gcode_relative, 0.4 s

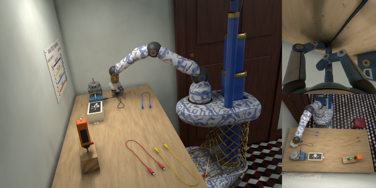R 611 -321 11, 7 -52 -85, 100 1 8, 12, tips 0 -21 137, -18 -10 95, -1 0 140. Base. Camera 600 1304 664, -11 -92 -39, -98 16 -10

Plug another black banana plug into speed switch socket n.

G91 G1 X0.3 Y2.2 Z28.7 A0.0 B0.0 C0.0 S15.5
